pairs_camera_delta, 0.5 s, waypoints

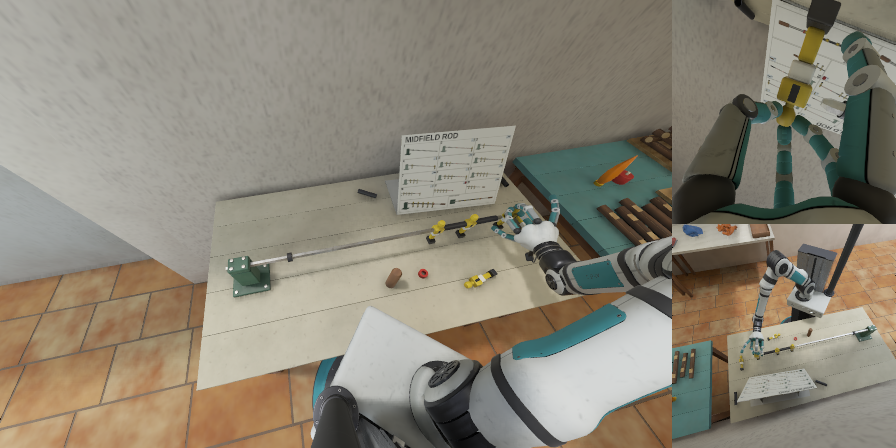R 597 -43 736, 3 -73 68, -82 -41 -40, 16, tips 0 -16 146, 89 -29 145, 10 14 147, -8 12 145, -89 -29 145. Base. Camera 1564, 0 -55 -84

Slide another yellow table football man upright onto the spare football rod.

position x=-18 y=+5 z=-2 rotation rx=-0.9 ry=-1.8 rz=-0.4 grip=-15 thumb thumb_x=+1 thumb_y=+19 thumb_z=-12 index index_x=+0 index_y=+0 index_z=+0 middle middle_x=-11 middle_y=-20 middle_z=-14 ring ring_x=+8 ring_y=-10 ring_z=-7 little little_x=+0 little_y=+0 little_z=+0 | base forward=+0 left=+0 turn_left=+0.0
